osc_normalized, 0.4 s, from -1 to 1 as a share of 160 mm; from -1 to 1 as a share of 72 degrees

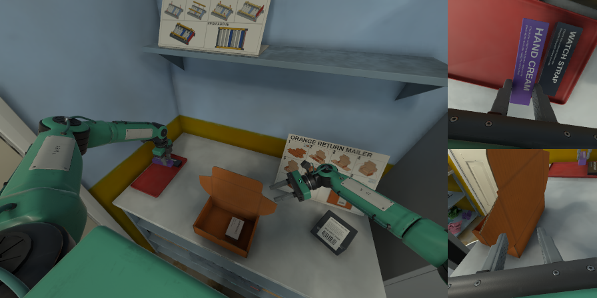R 576 7 178, -46 79 -41, 87 50 -2, 45. L 611 601 86, 0 1 -100, 99 11 0, 31. Base. Camera 134 37 766, 68 30 -66, 41 -91 0

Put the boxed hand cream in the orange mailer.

[-0.002, 0.000, 0.001, 0.000, 0.000, 0.000, 0.18, -0.379, -0.428, 0.214, -0.001, -0.004, 0.196, 0.47, 0.000, 0.000, 0.000]
